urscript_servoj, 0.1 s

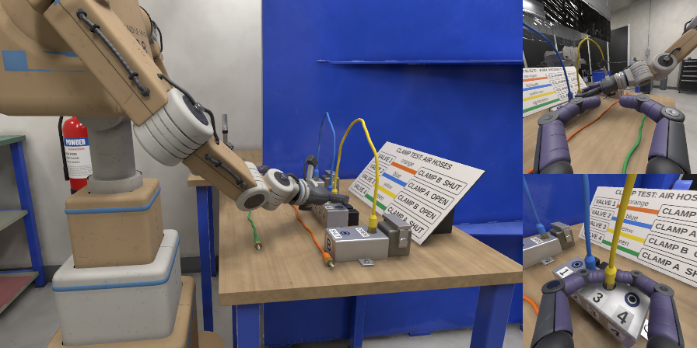R joints 37 14 -82 54 23 1 143, 554 -49 801, 79 55 -27, 58 -82 1, 8, tips 0 -12 128, 0 12 128. L joints 17 26 -79 71 31 39 129, 360 31 852, 53 -83 17, -85 -53 0, 24, tips 0 21 130, 0 -20 130. Torso joints 528. Base. Camera 270 -845 1063, 11 96 -24, 99 -11 -1
servoj([0.6440, 0.2390, -1.4361, 0.9357, 0.3934, 0.0231, 2.4942]) # right
rq_move(239) # right
set_thumb([0.000, -0.012, 0.128]) # right
set_index([0.000, 0.012, 0.128]) # right
servoj([0.2993, 0.4474, -1.3872, 1.2396, 0.5477, 0.6758, 2.2525]) # left
rq_move(206) # left
set_thumb([0.000, 0.021, 0.130]) # left
set_index([0.000, -0.020, 0.130]) # left
set_torso([0.528])
set_base([0.000, 0.000, 0.0000])

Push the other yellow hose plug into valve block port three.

servoj([0.6623, 0.2569, -1.4834, 0.9632, 0.4125, -0.0079, 2.5250]) # right
rq_move(255) # right
set_thumb([0.000, 0.002, 0.119]) # right
set_index([0.000, -0.012, 0.113]) # right
servoj([0.2994, 0.4483, -1.3877, 1.2413, 0.5478, 0.6749, 2.2521]) # left
